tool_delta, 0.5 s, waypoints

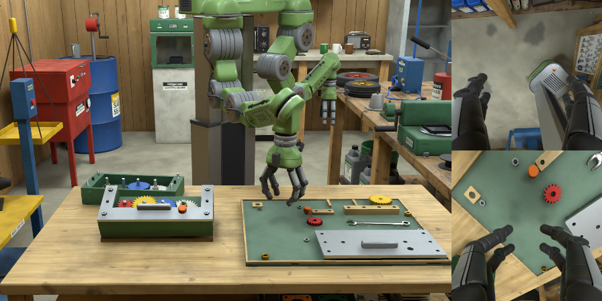R 154 534 1243, -1 100 1, 80 1 -60, 44, tips 19 -30 147, 18 30 147, -18 30 147, -18 -30 147. L 458 554 2175, 0 100 0, -9 0 -100, 126, tips 18 74 147, 18 -74 147, -18 -74 147, -18 74 147. Base. Camera 1498, 0 31 95, 100 0 0

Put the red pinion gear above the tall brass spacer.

R572564548499500496501t500500500i500500500m500500500r500500500 L500500500500500500500 B500500500
